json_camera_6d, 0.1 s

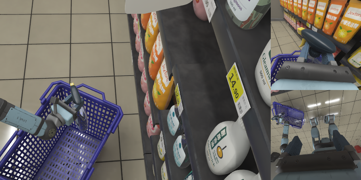R -107 256 343, -9 52 85, 10 85 -52, 94. L -243 42 1218, 56 -64 52, 82 52 -24, 38. Camera 1725, 9 -52 -85
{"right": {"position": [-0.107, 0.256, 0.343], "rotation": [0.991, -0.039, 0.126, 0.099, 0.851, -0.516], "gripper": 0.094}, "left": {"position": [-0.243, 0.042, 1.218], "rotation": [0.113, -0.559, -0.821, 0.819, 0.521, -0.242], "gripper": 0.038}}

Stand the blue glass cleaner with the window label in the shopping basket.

{"right": {"position": [-0.107, 0.257, 0.342], "rotation": [0.991, -0.039, 0.126, 0.099, 0.851, -0.516], "gripper": 0.094}, "left": {"position": [-0.249, 0.052, 1.242], "rotation": [0.113, -0.560, -0.821, 0.819, 0.521, -0.242], "gripper": 0.029}}
